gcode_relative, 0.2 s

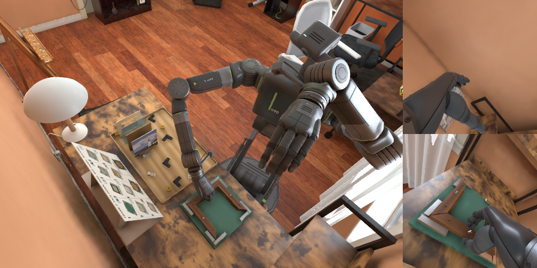R 454 -128 42, 0 0 -100, 28 96 0, 24, tips 15 27 124, 24 66 125, 7 66 124, -10 42 56, -22 42 51. L 569 38 710, 59 0 -81, -81 0 -59, 96, tips 15 12 123, 21 -106 124, 4 -106 125, -13 -107 122, -28 -104 102. Base. Camera 893 35 1145, -53 -27 -81, -56 82 8

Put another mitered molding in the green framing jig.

T1 G91 G1 X0.0 Y0.0 Z0.0 A0.0 B0.0 C0.0 S29.2
T1 M100 (thumb) -0.2 -10.2 2.2
T1 M100 (index) 0.2 6.6 1.9
T1 M100 (middle) 0.3 6.3 1.4
